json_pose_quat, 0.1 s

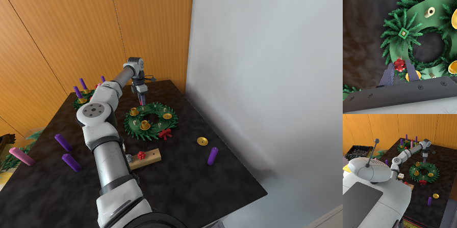R 898 -49 79, -1 1 -100, -96 -29 0, 31. Base. Head -18 38. Camera 252 -27 470, 75 -25 -62, -31 -95 0
{"arm": {"position": [0.898, -0.049, 0.079], "rotation": [0.001, -0.802, 0.598, 0.005], "gripper": 0.031}, "base": [0.000, 0.000, 0.000], "head": [-0.318, 0.665]}

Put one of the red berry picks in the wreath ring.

{"arm": {"position": [0.898, -0.049, 0.069], "gripper": 0.025}}
